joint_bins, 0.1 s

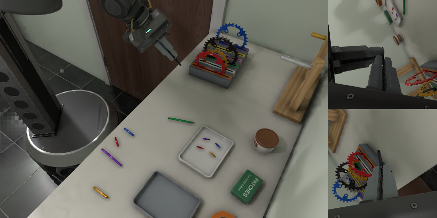R joints 94 47 -111 116 -64 -43 51, 581 -335 141, 61 -13 -78, -78 -26 -56, 5. L joints 53 -9 -85 62 2 -8 103, 573 -300 136, 42 -89 -17, 53 40 -75, 3. Torso joints 760. Camera 527 -906 594, 3 63 -78, 100 -8 -3

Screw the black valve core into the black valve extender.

128 128 128 128 128 128 128 0 136 127 111 127 138 127 97 0 129
